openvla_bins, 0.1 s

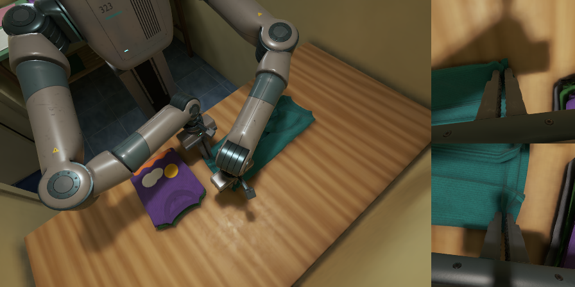R -30 44 807, 22 58 78, -78 59 -22, 7. L 56 141 744, 5 40 91, -78 59 -21, 7. Base. Camera 1540, -11 -47 -87

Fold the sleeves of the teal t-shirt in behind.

129 128 128 128 128 128 6 128 128 128 128 128 128 15 128 128 128
